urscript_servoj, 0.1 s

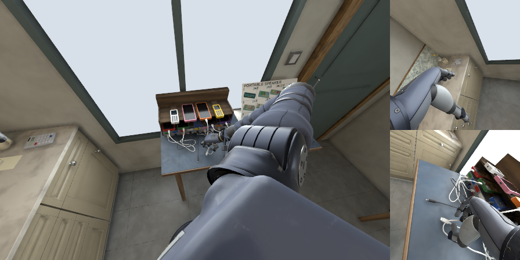R joints -31 82 -31 93 48 11 25, 307 -474 31, 2 9 -100, 97 25 5, 8, tips 17 30 107, 18 63 108, 7 43 74, -10 40 66, -22 39 59. L joints 84 15 -50 88 45 -108 51, 608 60 520, 0 0 -100, -100 0 0, 96, tips 15 12 123, 21 -106 124, 4 -106 125, -13 -107 122, -28 -104 102. Torso joints 908. Base. Head -53 50. Camera 98 -61 756, 39 -51 -76, -79 -61 0
servoj([-0.5357, 1.4305, -0.5380, 1.6199, 0.8381, 0.1887, 0.4386]) # right
rq_move(234) # right
set_thumb([0.017, 0.030, 0.107]) # right
set_index([0.018, 0.063, 0.108]) # right
set_middle([0.007, 0.043, 0.074]) # right
set_ring([-0.010, 0.040, 0.066]) # right
set_little([-0.022, 0.039, 0.059]) # right
servoj([1.4677, 0.2664, -0.8795, 1.5397, 0.7939, -1.8845, 0.8826]) # left
rq_move(0) # left
set_thumb([0.015, 0.012, 0.123]) # left
set_index([0.021, -0.106, 0.124]) # left
set_middle([0.004, -0.106, 0.125]) # left
set_ring([-0.013, -0.107, 0.122]) # left
set_little([-0.028, -0.104, 0.102]) # left
set_torso([0.908])
set_base([0.000, 0.000, 0.0000])
set_head([-0.9172, 0.8679])

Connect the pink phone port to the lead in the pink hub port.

servoj([-0.3546, 1.4226, -0.7319, 1.5720, 0.6244, 0.2328, 0.6029]) # right
rq_move(235) # right
set_base([0.000, 0.000, -0.0001])
